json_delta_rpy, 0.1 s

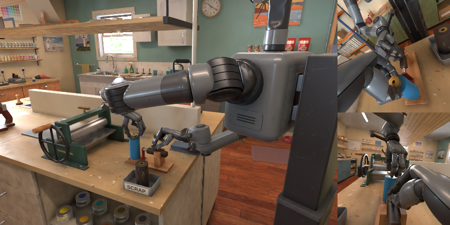R 458 155 104, 39 63 -68, 86 1 50, 0, tips 16 40 123, 24 50 125, 6 51 125, -13 41 62. L 562 198 138, 0 1 -100, 72 69 1, 28, tips 17 -25 123, 26 -70 124, 6 -70 124, -13 -42 56. Base. Camera -234 692 529, 71 -64 -29, -67 -74 -1

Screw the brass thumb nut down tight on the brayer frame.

{"left": {"position": {"x": -0.3, "y": -0.1, "z": -0.2}, "rotation": {"roll": 0.1, "pitch": -0.1, "yaw": 12.1}, "grip": 0.37, "thumb": {"thumb_x": -0.1, "thumb_y": 1.1, "thumb_z": 0.0}, "index": {"index_x": 0.0, "index_y": -1.2, "index_z": 0.2}, "middle": {"middle_x": 0.0, "middle_y": -1.1, "middle_z": 0.0}}}
